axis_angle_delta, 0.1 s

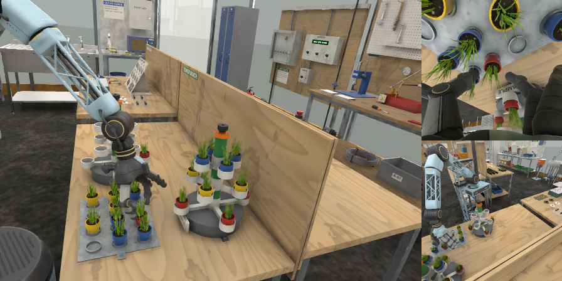R 419 -700 840, 13 -24 -96, 89 45 0, 60, tips 0 -43 176, 30 124 157, 0 40 178, -30 124 157. Camera -15 -1368 1408, 69 62 -37, 69 -72 10

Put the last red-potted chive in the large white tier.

position: 0.0 0.0 -1.0; rotation: -0.97 -0.20 -0.16 0.3; gripper: 6.0; thumb: 0.0 0.0 0.0; index: 0.0 0.0 0.0; middle: 0.0 0.1 0.0; ring: 0.0 0.0 0.0
